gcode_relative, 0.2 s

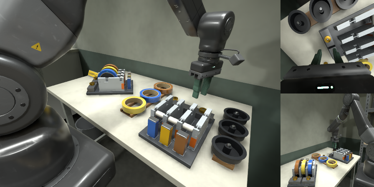R 509 -246 106, 0 0 -100, -89 45 0, 38. Base. Camera 21 -290 331, 75 47 -46, 54 -84 1

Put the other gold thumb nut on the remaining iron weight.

G91 G1 X9.4 Y12.2 Z-0.2 A0.0 B0.0 C15.3 S43.9
